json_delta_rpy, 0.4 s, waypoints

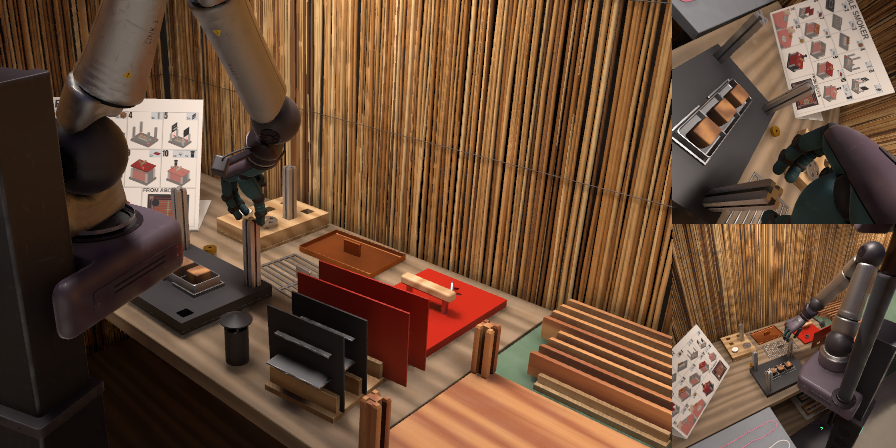R 351 -86 169, 25 -8 -97, 33 94 1, 35, tips 15 22 124, 24 71 125, 6 71 125, -10 41 66, -21 39 59. Base. Camera -674 -709 654, 84 38 -39, 41 -91 2

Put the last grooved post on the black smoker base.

{"arm": {"position": {"x": 20.3, "y": 6.8, "z": 27.8}, "rotation": {"roll": 0.9, "pitch": 2.5, "yaw": -15.2}, "thumb": {"thumb_x": 0.1, "thumb_y": 0.1, "thumb_z": 0.0}, "index": {"index_x": 0.0, "index_y": -0.1, "index_z": 0.0}, "ring": {"ring_x": 0.0, "ring_y": -0.5, "ring_z": 0.5}, "little": {"little_x": 0.0, "little_y": -0.6, "little_z": 0.2}}, "base": {"forward": -0.1, "left": 0.1, "turn_left": 0.0}}
